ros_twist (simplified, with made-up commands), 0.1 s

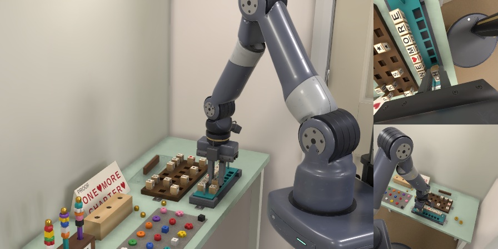R 169 -350 57, 1 0 -100, -66 75 0, 19. Base. Camera 940 1095 836, -40 -85 -35, -91 42 2

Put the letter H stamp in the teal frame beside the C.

twist: {linear: {x: 0.001, y: 0.004, z: -0.046}, angular: {x: 0.00, y: 0.00, z: 0.00}}
gripper: {position: 0.000}
cmd_vel: {linear: {x: 0.000, y: 0.000}, angular: {z: 0.00}}
